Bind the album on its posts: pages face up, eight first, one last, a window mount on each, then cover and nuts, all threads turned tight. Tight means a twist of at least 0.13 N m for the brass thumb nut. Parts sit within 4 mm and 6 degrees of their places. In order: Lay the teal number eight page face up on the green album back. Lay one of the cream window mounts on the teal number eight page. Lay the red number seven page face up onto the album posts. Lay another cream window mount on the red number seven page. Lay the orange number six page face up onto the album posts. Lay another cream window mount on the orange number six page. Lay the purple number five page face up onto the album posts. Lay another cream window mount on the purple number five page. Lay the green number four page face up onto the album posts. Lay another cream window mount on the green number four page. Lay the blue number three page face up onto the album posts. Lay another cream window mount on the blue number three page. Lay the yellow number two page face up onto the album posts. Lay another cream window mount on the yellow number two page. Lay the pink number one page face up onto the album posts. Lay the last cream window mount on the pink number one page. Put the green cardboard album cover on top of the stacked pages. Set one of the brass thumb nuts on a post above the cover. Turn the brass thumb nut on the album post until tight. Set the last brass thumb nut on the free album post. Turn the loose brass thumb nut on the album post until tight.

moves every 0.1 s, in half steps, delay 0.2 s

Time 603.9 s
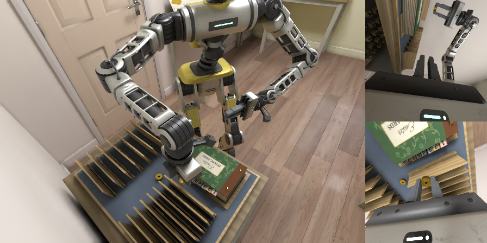C545 R497632318500600501575501434023e449573372 L537632386412498452505400495010e639616459

R602502493499386498500 L512496504
R590504493499394498500
R571508494497408499500
R545514495498430501500
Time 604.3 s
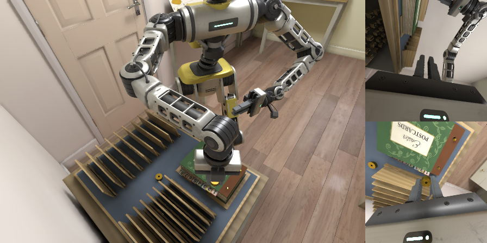C545 R519633317500600501599500510023e468574367 L541630388412498452505400495010e641613461

R523518498500456500500
R508516499500478500500
R502510499500490500500
R500506500
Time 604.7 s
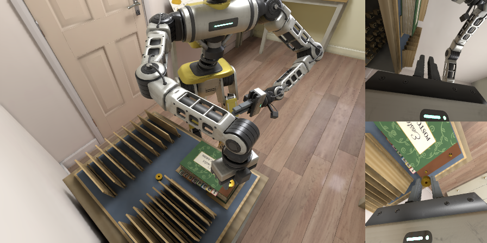C545 R525636316500600500589500546023e474575367 L541630388412498452505400495010e641614461

hold
hold
hold
R499504503
R498510505
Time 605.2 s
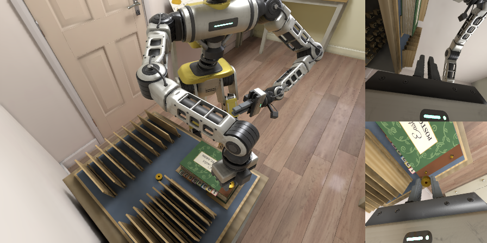C545 R525637316500600500588500547023e474575367 L541631388412498452505400495010e641614461

R497516508
R497520508
R498522505
R499520503
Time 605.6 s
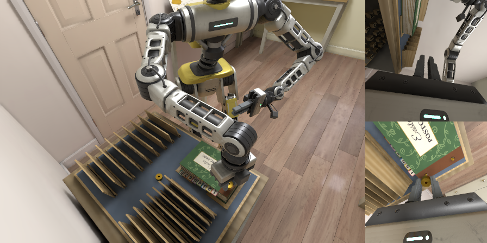C545 R525640317500600500588500547023e473577367 L541630388412498452505400495010e641614461

R500516500
R500512500
R500508500
R500504500500504500500
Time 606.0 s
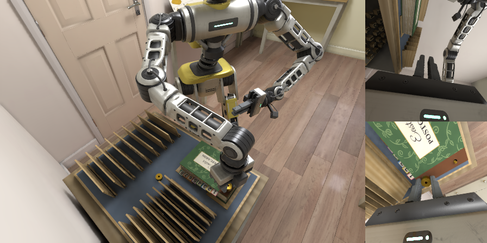C545 R525644318500600500588500547023e473579367 L541630388412498452505400495010e641614461

R499502498500524500500
R500502500498550501500
R500502500498580501500
R500502500498602501500
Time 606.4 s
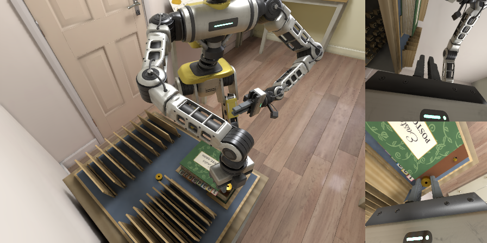C545 R525645318500600500595500530023e473579367 L541630388412498452505400495010e641614461

R500502500498612501500
R500502500499616503500
R498502501501616502500e502496499
R498502501500616500500
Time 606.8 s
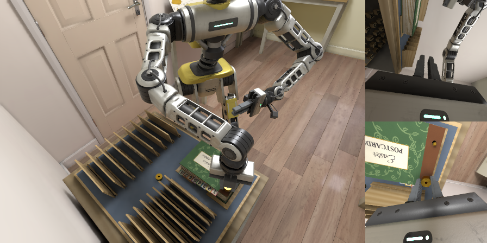C545 R525645318500600500588500452023e473580367 L541630388412498452505400495010e641614461

R498502501501616502500
R498500501501616502500
R500500500500616500500
R500500500500618500500
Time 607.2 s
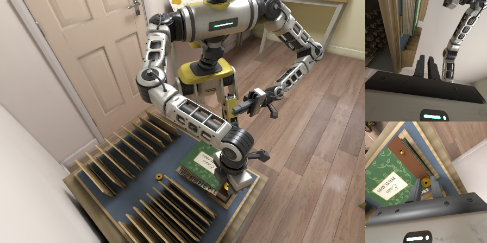C545 R525645318500600500521500402023e473579367 L541631388412498452505400495010e641614461

R500500500500618500500
R500500500500616500500
R500500500500616500500
R500500500500616500500
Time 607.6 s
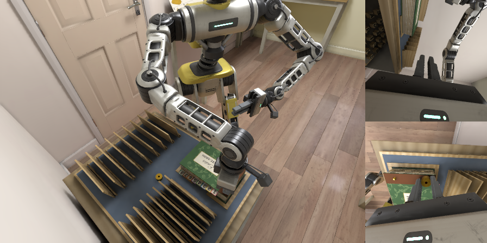C545 R525645318500600500438500421023e473580367 L541630388412498452505400495010e641614461

R500500500500616500500
R500500500500616500500
R500500500500616500500
R500500500499616498500
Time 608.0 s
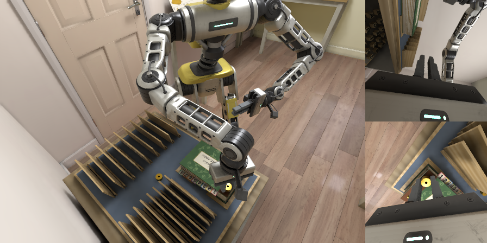C545 R525645318500600500400500496023e473581368 L541630388412498452505400495010e641614461

R500500500499616498500
R500500500499616498500
R500500500499616498500
R500500500499616498500
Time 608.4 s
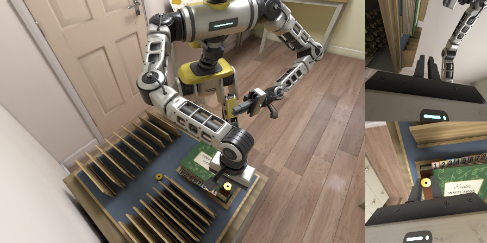C545 R525645318500600500432500573023e473582368 L541630388412498452505400495010e641614461

R500500500499616498500
R500500500499612498500
R500500500498592501500
R500500500498566501500
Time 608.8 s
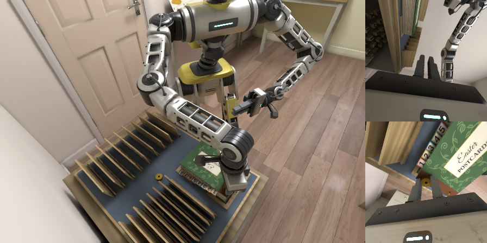C545 R525645318500600500511500599023e473583368 L541631388412498452505400495010e641614461

R500500500497536499500
hold
hold
hold
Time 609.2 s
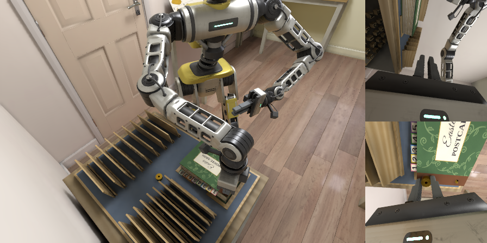C545 R525645318500600500541500591023e473583368 L541631388412498452505400495010e641614461

R500500500500500500510
hold
hold
hold
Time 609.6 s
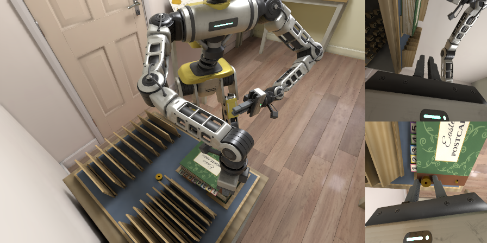C545 R525645318500600501541499591033e474583368 L541630388412498452505400495010e641614461

R500500500498486501500
R500500500498464501500
R499500498500434500500
R499500498500404500500
R500498500500388500500
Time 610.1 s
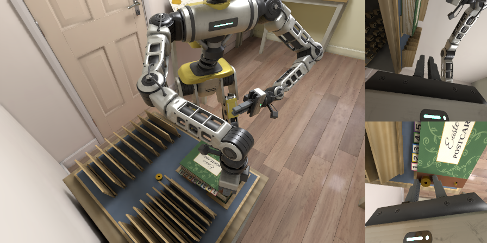C545 R524645318500600500515500599033e473583368 L541630388412498452505400495010e641614461

R501498502500382500500
R500498500500382500500
R500500500500382500500
R500500500500382500500
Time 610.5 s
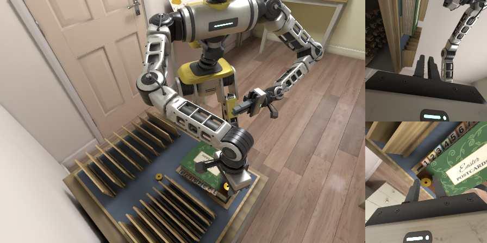C545 R525645318500600500435500576033e473582368 L541630388412498452505400495010e641614461

R500500500500380500500
R500500500500380500500
R500500500500382500500
R500500500500382500500
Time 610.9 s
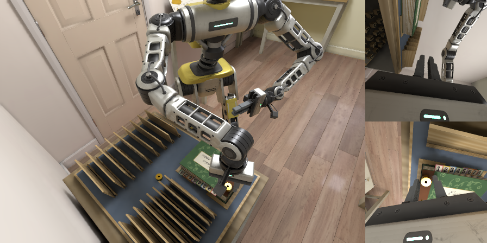C545 R525644318500600500400500509033e473581368 L541630388412498452505400495010e641614461

R500500500500382500500
R500500500500382500500
R500500500500380500500
R500500500500380500500
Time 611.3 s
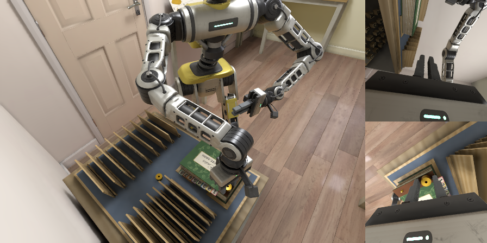C545 R525645318500600500430500429033e473580367 L541630388412498452505400495010e641614461

R500500500500382500500
R500500500500382500500
R500500500500380500500
R500500500500380500500
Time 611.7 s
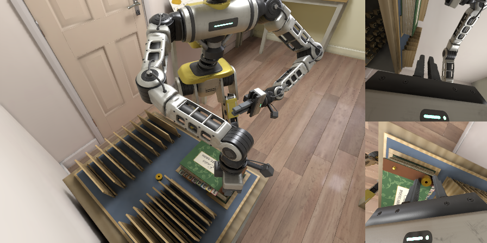C545 R525645318500600500511500401033e473580367 L541630388412498452505400495010e641614461

R500500500500382500500
R500500500500382500500
R500500500500382500500
R500500500500382500500
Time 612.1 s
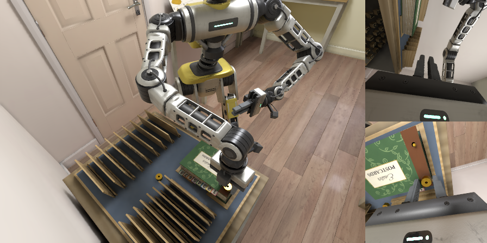C545 R525645318500600500589500455033e473579367 L541630388412498452505400495010e641614461

R499500498500382500500
R499500498500394500500
R500500500500418500500
R501500502500448500467
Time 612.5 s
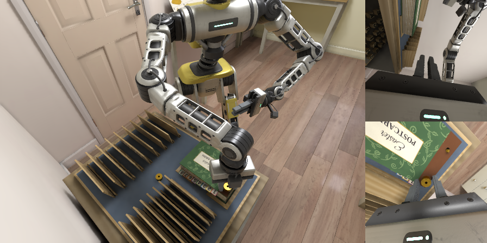C545 R524645318500600500596500529033e473579367 L541630388412498452505400495010e641614461

R500500500500476500500
hold
hold
R500500500500514500500
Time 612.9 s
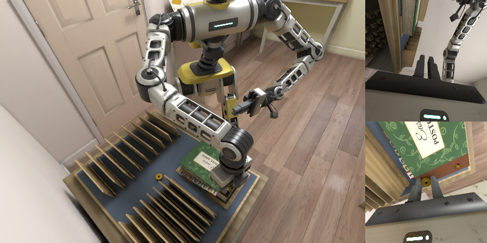C545 R525645318500600500581500559023e473578367 L541630388412498452505400495010e641614461

R500500500500538500500
R500500500500568500500
R500500500500596500500
R500500500500612500500
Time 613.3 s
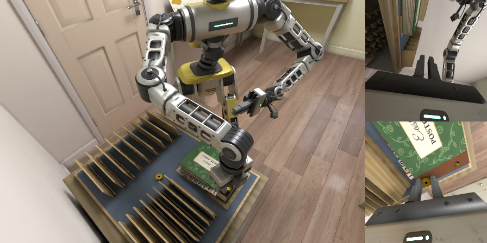C545 R525645318500600500591500542023e473579367 L541630388412498452505400495010e641614461

R500500500500618500500
R500500500500618500500
R500500500500618500500
R500500500500618500500
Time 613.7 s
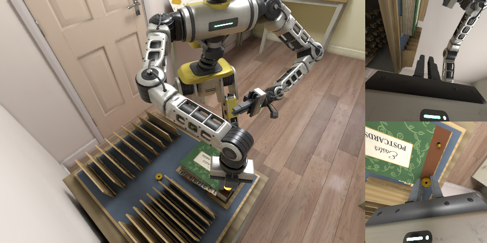C545 R525645318500600500592500461023e473579367 L541630388412498452505400495010e641614461

R498500501500620500500
R498500501500620500500
R498500501500618500500
R498500501500618500500
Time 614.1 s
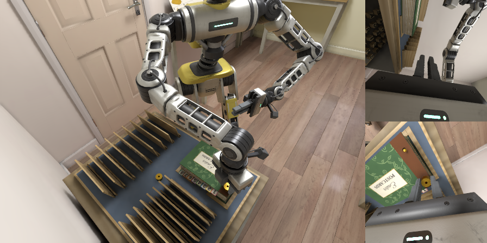C545 R525645318500600500529500404023e473580367 L541631388412498452505400495010e641614461

R498500501500620500500
R498500501500620500500
R498500501500618500500
R499500503500618500500
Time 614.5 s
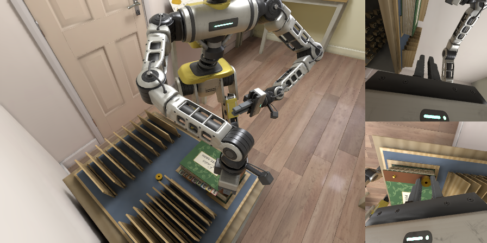C545 R525645318500600500444500417023e473581367 L541631388412498452505400495010e641614461

R499500503500620500500
R499500503500620500500
R499500503500618500500 L500500500
R501500502500618500500
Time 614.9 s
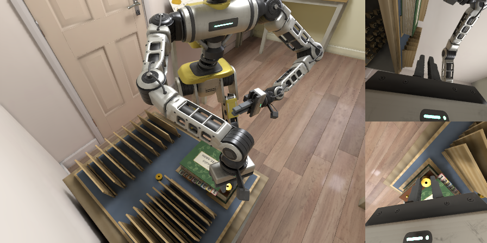C545 R525645318500600500400500491023e473582368 L541631388412498452505400495010e641614461

R501500502500618500500
R501500502500618500500
R501500502500618500500
R501500502500620500500e498498501
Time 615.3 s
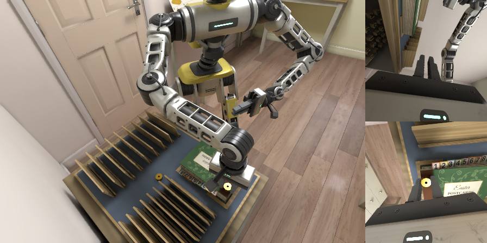C545 R525645318500600500430500571023e473583368 L541631388412498452505400495010e641614461

R500500500500620500500
R500500500500606500500
R500500500500582500500
R500500500500552500500
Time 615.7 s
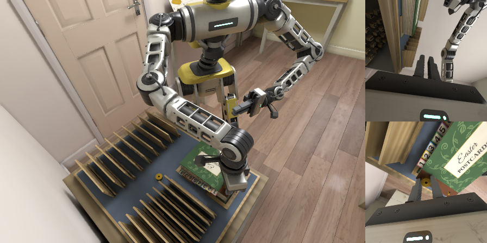C545 R525645318500600500519500598023e473583368 L541631388412498452505400495010e641614461

R500500500500522500500
hold
hold
R500500500500500500510
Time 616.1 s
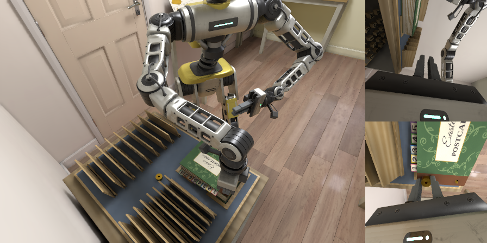C545 R525645318500600500541500591023e473583368 L541631388412498452505400495010e641614461

hold
hold
hold
R500500500500486500500
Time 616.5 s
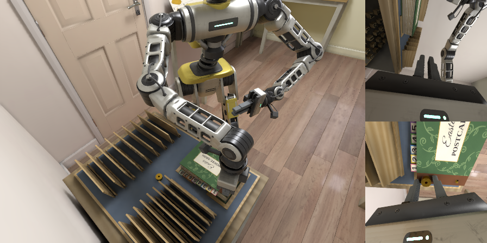C545 R525645318500600500541500591033e473583368 L541631388412498452505400495010e641614461

R500500500500464500500
R500500500498434501500
R500500500498404501500
R500500500500388500500
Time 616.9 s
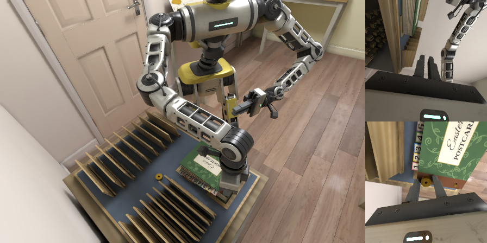C545 R525645318500600500506500600033e473583368 L541631388412498452505400495010e641614461

R500500500500382500500
R499500498500382500500
R500500500500382500500
R500498500500382500500
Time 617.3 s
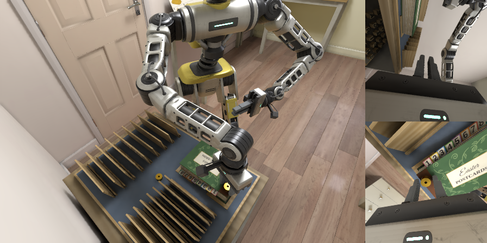C545 R524645318500600500427500569033e473582368 L541631388412498452505400495010e641614461

R500500500500380500500
R500500500500380500500
R500500500500382500500
R500500500500382500500
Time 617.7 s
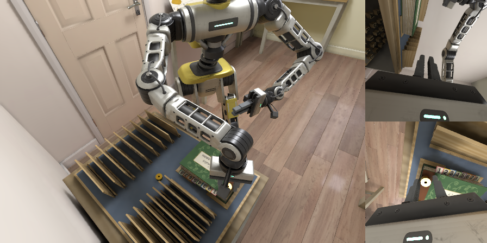C545 R525645318500600500401500487033e473581368 L541631388412498452505400495010e641614461

R500500500500382500500
R502500499500380500500
R500500500500380500500
R500500500500382500500
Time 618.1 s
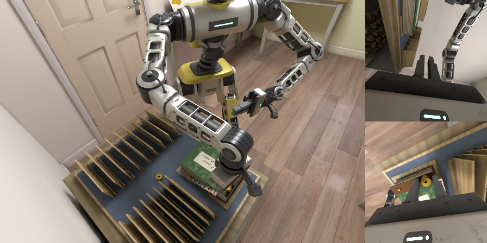C545 R525645318500600500438500421033e473580367 L541631388412498452505400495010e641614461

R500500500500382500500
R500500500500382500500
R500500500500380500500
R500500500500380500500
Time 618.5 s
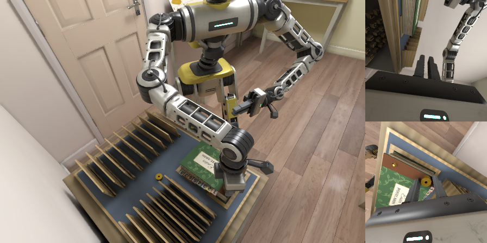C545 R525645318500600500522500402033e473579367 L541631388412498452505400495010e641614461

R500500500500382500500
R500500500500382500500
R500500500500382500500
R500500500500382500500
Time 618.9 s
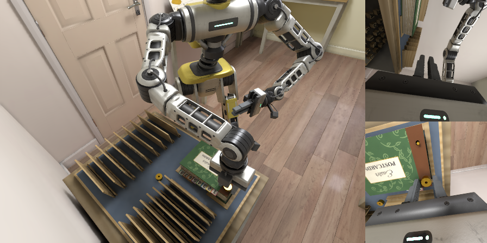C545 R525645318500600500589500455033e473579367 L541631388412498452505400495010e641614461

R500500500500382500500
R500500500500394500500
R500500500501418502500
R500500500501448502467
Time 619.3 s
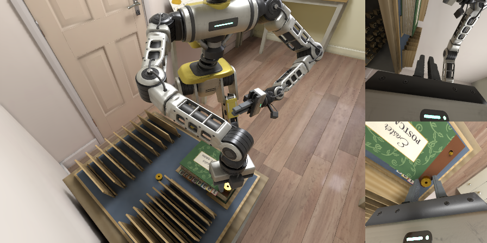C545 R525645318500600500593500538033e473579367 L541631388412498452505400495010e641614461

R500500500500476500500
hold
hold
R500500500500514500500
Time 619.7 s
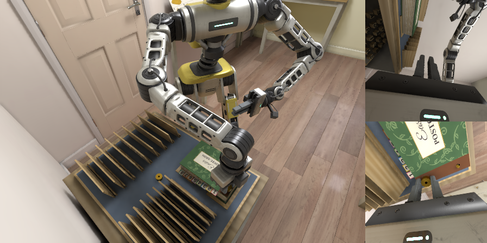C545 R525645318500600500581500559023e473578367 L541631388412498452505400495010e641614461

R500500500500538500500
R500500500500568500500
R500500500500596500500
R500500500500612500500
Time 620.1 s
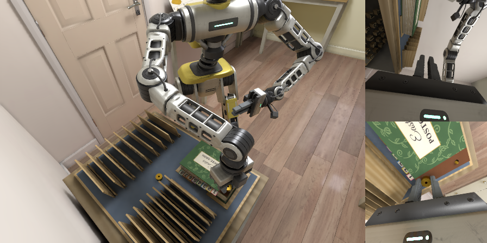C545 R525645318500600500594500534023e473579367 L541631388412498452505400495010e641614461

R500500500500618500500
R500500500500618500500
R500500500500618500500
R500500500500618500500
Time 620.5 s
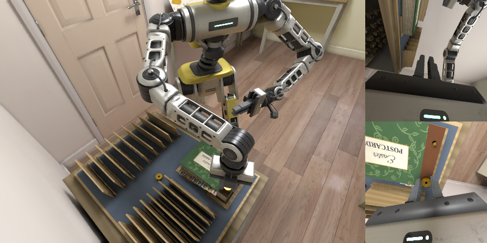C545 R525645318500600501588501452023e474579367 L541631388412498452505400495010e641614461

R498500501498618501500
R498500501498620501500
R498500501500620500500
R498500501500618500500
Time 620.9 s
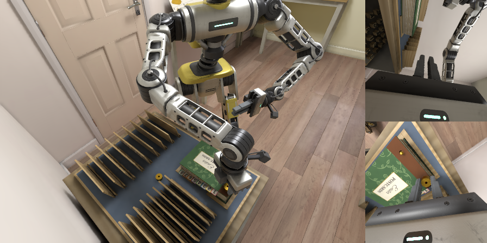C545 R525645318500600500518500402023e473580367 L541631388412498452505400495010e641614461

R498500501500618500500
R498500501500620500500
R498500501500620500500
R498500501500618500500
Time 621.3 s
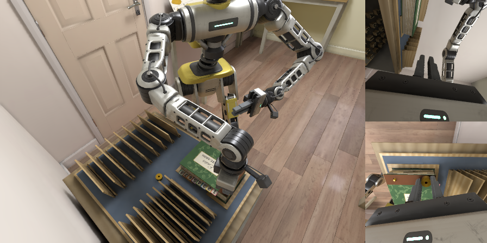C545 R525645318501600500427501432023e473581367 L541631388412498452505400495010e641614461

R498500501500618500500
R499500503501620502500
R501500502501620502500
R501500502500618500500
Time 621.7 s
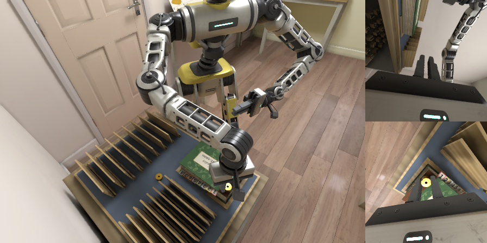C545 R525645318500600500400500502023e473581368 L541631388412498452505400495010e641614461

R501500502500618500500
R501500502500618500500
R501500502500618500500
R500500500500620500500
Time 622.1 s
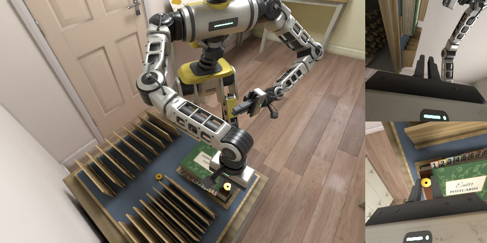C545 R525645318500600499438501579023e473582368 L541631388412498452505400495010e641614461

R500500500500620500500
R500500500500606500500
R500500500500582500500
R500500500500552500500
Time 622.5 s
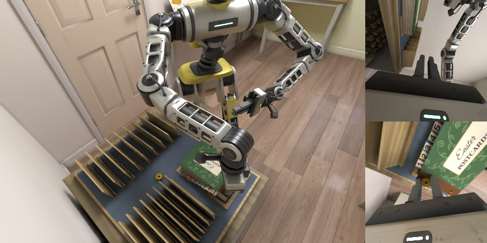C545 R525645318500600500526500597023e473584368 L541631388412498452505400495010e641614461

R500500500500522500500
hold
hold
R500500500500500500510
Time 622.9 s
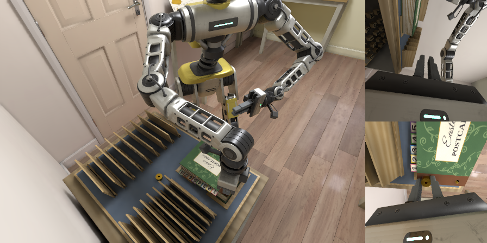C545 R525645318500600500541500591023e473584368 L541631388412498452505400495010e641614461

hold
hold
hold
R500500500500496500500
R500500500500476500500
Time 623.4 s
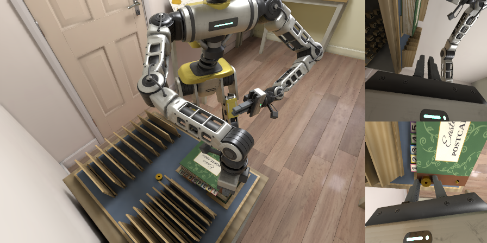C545 R525645318500600500541500591033e473584368 L541631388412498452505400495010e641614461

R500500500500450500500
R500500500500418500500
R500500500500394500500
R500500500500384500500
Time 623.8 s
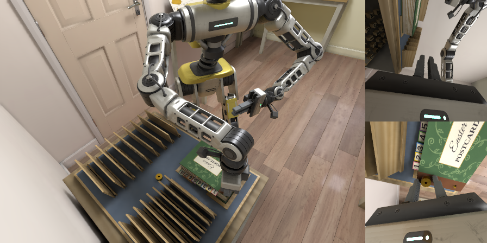C545 R525645318500600500506500600033e473583368 L541631388412498452505400495010e641614461

R500500500500382500500
R500500500500382500500
R499500498500380500500
R499500498500380500500
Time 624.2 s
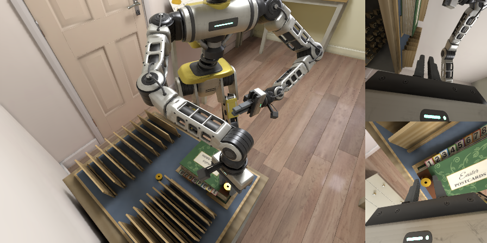C545 R525645318500600500427500569033e473582368 L541631388412498452505400495010e641614461

R500500500500382500500
R501498502500382500500
R500500500500382500500
R500500500500382500500
